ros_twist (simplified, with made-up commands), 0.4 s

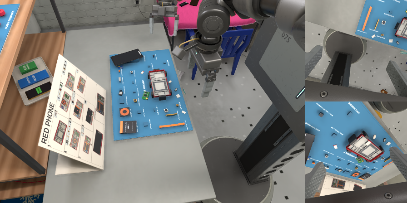R 363 -515 193, 15 45 -88, -82 56 14, 110. L 383 -57 350, 0 0 -100, 0 -100 0, 110. Base. Camera 623 349 836, -14 -58 -80, -97 23 0

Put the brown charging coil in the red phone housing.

right_twist: {linear: {x: 0.090, y: 0.154, z: -0.067}, angular: {x: 0.00, y: -0.46, z: 1.17}}
right_gripper: {position: 0.110}
left_twist: {linear: {x: 0.000, y: 0.000, z: 0.000}, angular: {x: 0.00, y: 0.00, z: 0.00}}
left_gripper: {position: 0.110}
cmd_vel: {linear: {x: 0.000, y: 0.000}, angular: {z: 0.000}}
